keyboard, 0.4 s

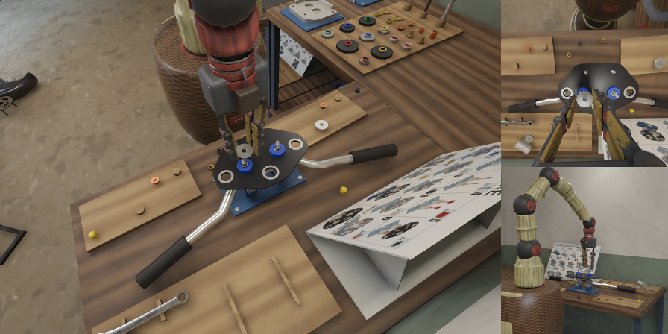R -41 395 328, -1 100 1, 87 0 49, 34. Camera 1422, -6 82 57, 100 7 0

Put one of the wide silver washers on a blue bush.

> a1 f2 x34
